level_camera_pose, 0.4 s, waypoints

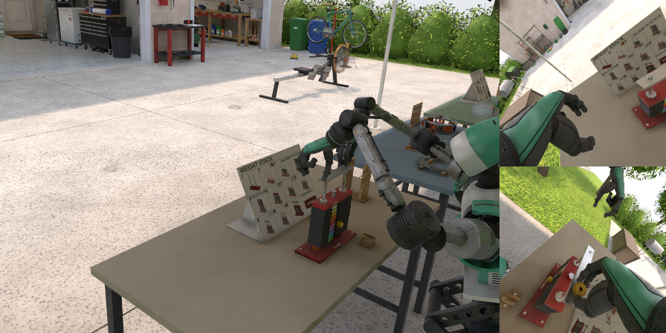R 390 584 1581, -2 100 2, -64 0 -77, 23, tips 16 29 124, 24 67 125, 6 66 125, -10 43 56, -22 42 51. L 227 526 1292, 0 100 1, 82 0 -58, 48, tips 15 -15 124, 24 -78 126, 6 -78 125, -10 -41 66, -21 -39 60. Base. Camera 907, 2 37 93, 100 -5 0
R597646645498600502436500423023t500500500i500500500m500500500r500500500l500500500 L557631573500600501582500442048t500500500i500500500m500500500r500500500l500500500 B500500500

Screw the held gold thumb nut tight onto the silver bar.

R597645645498600502436500423007t499509498i499491498m500494498r500499500 L557631573500600501582501442048t500501500
